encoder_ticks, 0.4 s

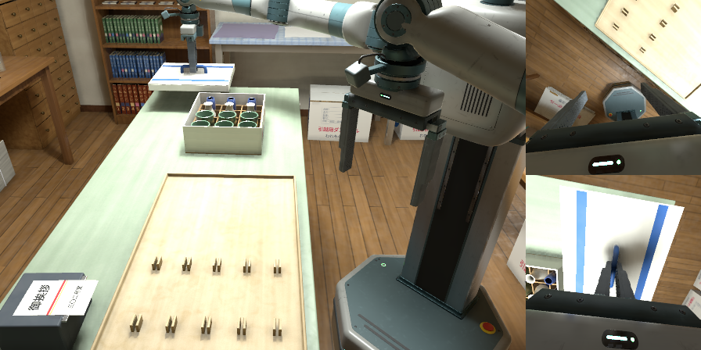R joints 101 99 -91 48 -98 95 -7, 218 -956 130, 0 0 -100, -71 -71 0, 11. L joints 94 24 -72 104 -81 108 -97, 550 66 257, 0 0 -100, 0 -100 0, 128. Torso joints 655. Base. Camera 1094 366 632, -58 -62 -53, -73 68 0
3196,3178,1008,2589,937,3132,1968,11,3121,2316,1223,3233,1125,3272,940,128,655,0,0,2048

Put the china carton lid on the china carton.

3222,3220,1054,2760,910,3208,1935,0,3121,2315,1223,3232,1125,3272,940,128,655,0,0,2048
